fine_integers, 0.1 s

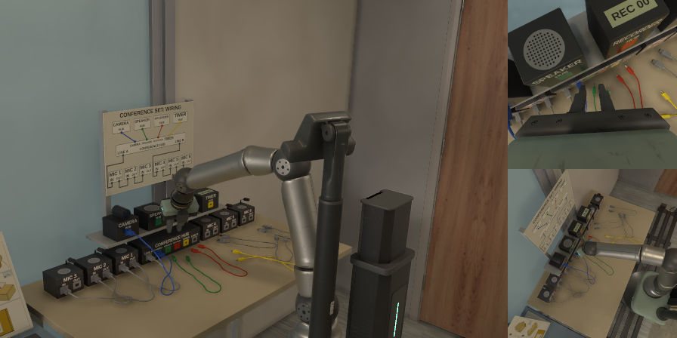R 593 13 118, 46 -19 -87, -37 -93 0, 23. Base. Camera -650 1101 806, 62 -73 -28, -76 -65 4
59349,1254,11818,28897,-5614,7730,2291,0,0,0

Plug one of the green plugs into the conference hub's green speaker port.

59336,1249,7137,28512,-6653,7635,2291,-1,-5,-2
